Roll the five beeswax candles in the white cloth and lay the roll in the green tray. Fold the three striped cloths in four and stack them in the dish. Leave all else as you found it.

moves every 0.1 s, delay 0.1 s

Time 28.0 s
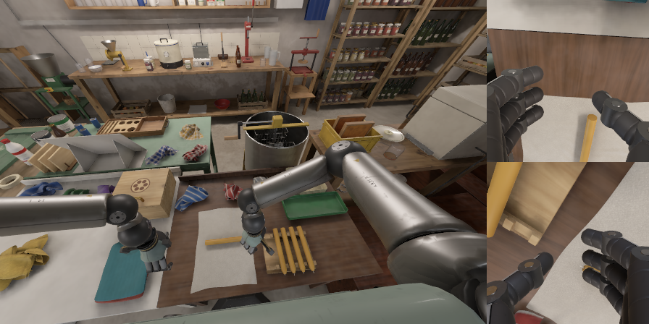C547 R516681309509599505422510438029t500476645i523522646m500522646r477522646e571575325 L428669293500600500489500599049t500534645i523467647m500467647r477467647e369558273

R525497496502517499500
R524497496501517499500
R525498496501518499500
R525499495501518499500e520499495
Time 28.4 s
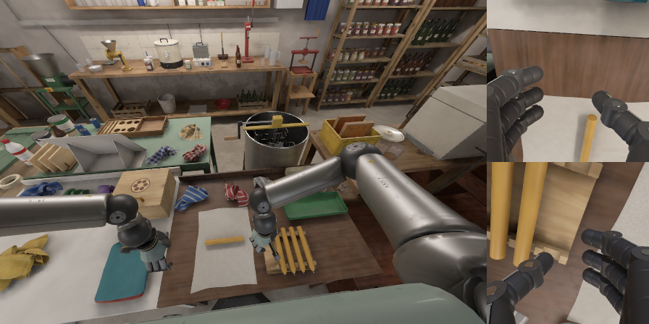C547 R526680308512599504409512461029t500476645i523522646m500522646r477522646e580575323 L428669293500600500489500599049t500534645i523467647m500467647r477467647e369558273

R526501494501518499500e520497495
R525503494500517499500e520501493
R522510495500514499500e518506492
R516516496500510499500e512509493
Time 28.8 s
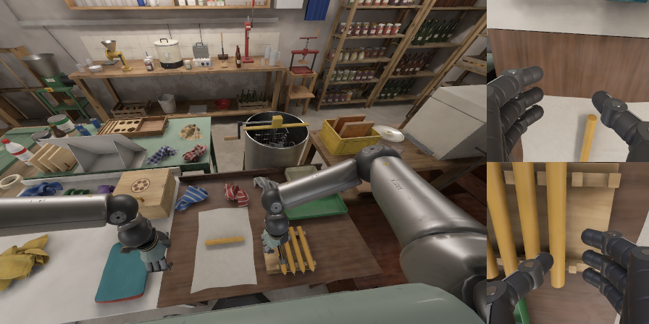C547 R537683306514599502402514485029t500476645i523522646m500522646r477522646e589576320 L428669293500600500489500599049t500534645i523467647m500467647r477467647e369558273

R509516498501506500500e505509495
R503513499
R501507499500500500500
hold
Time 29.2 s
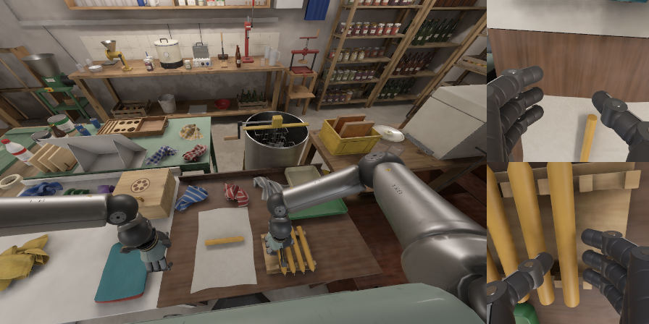C547 R539689306514599501401514491029t500476645i523522646m500522646r477522646e590579319 L428669293500600500489500599049t500534645i523467647m500467647r477467647e369558273

R500500499
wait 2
R500500499
R500501499
R500502499
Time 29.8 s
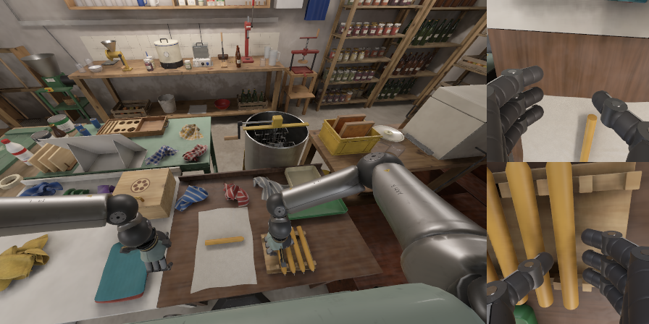C547 R539689306514599501401514491029t500476645i523522646m500522646r477522646e590580319 L428669293500600500489500599049t500534645i523467647m500467647r477467647e369558273

R501504499
R501505499
R500504500
R500504500
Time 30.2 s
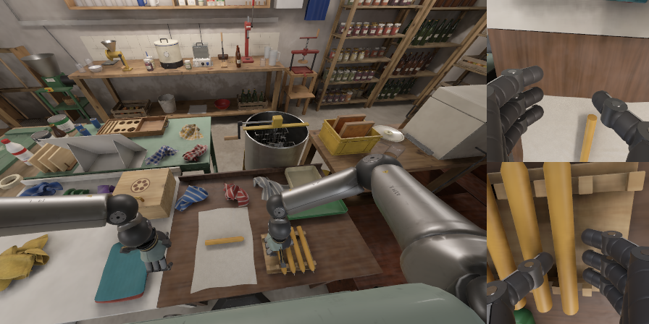C547 R539691306514599501401514491029t500476645i523522646m500522646r477522646e589581318 L428669293500600500489500599049t500534645i523467647m500467647r477467647e369558273

R500504499
R501503499
R501502499
hold
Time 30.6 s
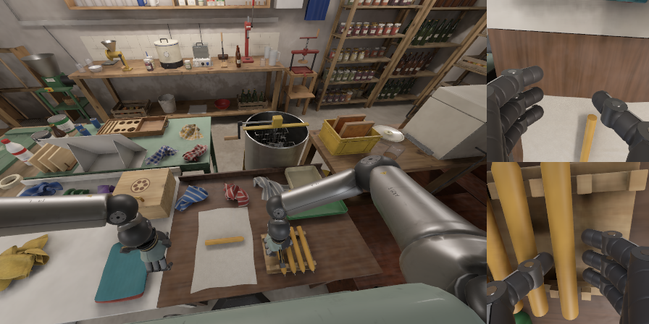C547 R539693306514599501401514491029t500476644i523522646m500522646r477522646e589582318 L428669293500600500489500599049t500534645i523467647m500467647r477467647e369558273

hold
R502500499500500501500i500499500m500499500r500499500
R504500499t500504500i500496500m500496500r500496500
hold
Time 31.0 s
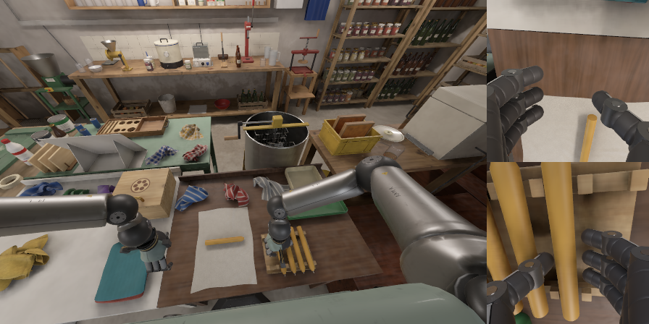C547 R539693306513599501401513491026t500478644i523521646m500521646r477521646e591582318 L428669293500600500489500599049t500534645i523467647m500467647r477467647e369558273

Rt500503501i500496500m500496500r500496500
Rt500503501i500496500m500496500r500496500
Rt500498500i500496500m500495500r500496500
Rt500501500i500499500m500499500r500499500
Rt500505498i500498499m500499499r500499499
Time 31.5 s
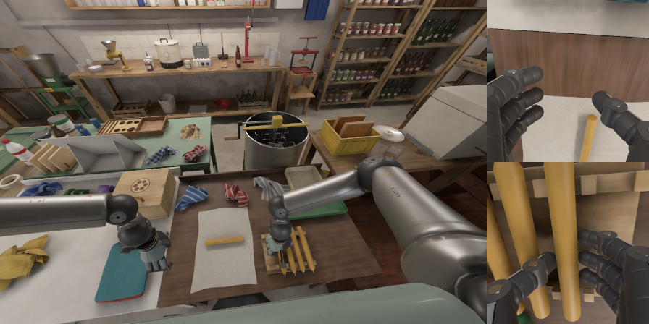C547 R540693306513599501401513491021t500479645i523517647m500517647r477517647e591582318 L428669293500600500489500599049t500534645i523467647m500467647r477467647e369558273

Rt500510497i500497499m500497499r500497499
Rt500511496i500496498m500496498r500496498
Ri500495498m500495498r500495498
Rm500494498r500494498
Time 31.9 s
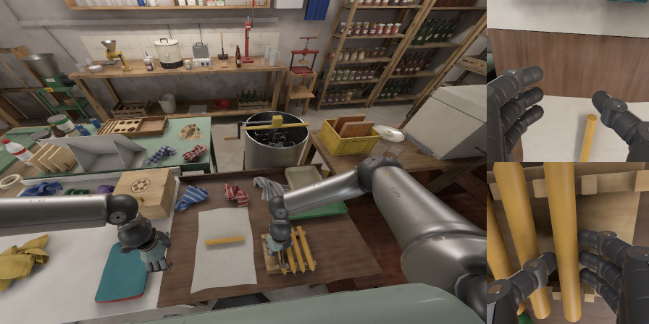C547 R540693306513599501401513491019t500482644i523518646m500518646r477518646e591582317 L428669293500600500489500599049t500534645i523467647m500467647r477467647e369558273

R500498499i500494498
R500494499
R499489499
R496483499501498500500
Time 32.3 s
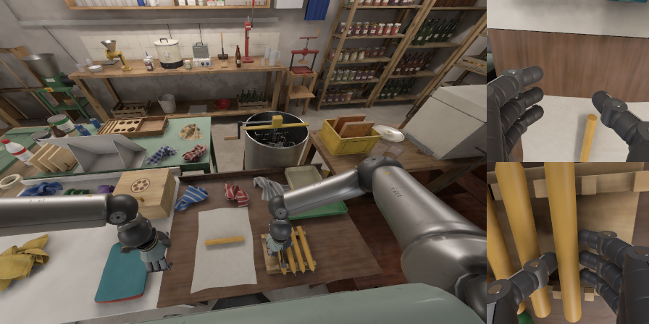C547 R540691306513599501401513491019t500482644i523518646m500518646r477518646e591581318 L428669293500600500489500599049t500534645i523467647m500467647r477467647e369558273

R492479500501494499500
R484483500500489499500
R478490500500486499500
R476494501501484498500e468496511
